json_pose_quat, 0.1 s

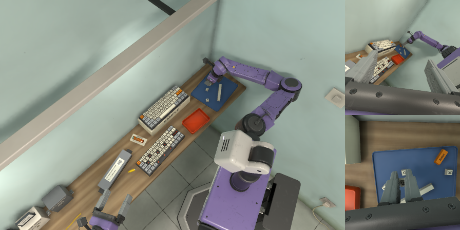R 349 -585 93, 30 -4 -95, -13 -99 0, 15. L 432 207 385, 7 -99 -14, -90 -12 41, 94. Base. Camera 157 264 1376, 20 -40 -89, -91 -41 -3
{"right": {"position": [0.349, -0.585, 0.093], "rotation": [0.011, 0.986, -0.065, 0.155], "gripper": 0.015}, "left": {"position": [0.432, 0.207, 0.385], "rotation": [0.538, 0.649, -0.385, 0.376], "gripper": 0.094}, "base": [0.000, 0.000, 0.000]}

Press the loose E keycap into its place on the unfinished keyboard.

{"right": {"position": [0.365, -0.524, 0.110], "rotation": [0.024, 0.974, -0.168, 0.151], "gripper": 0.013}}
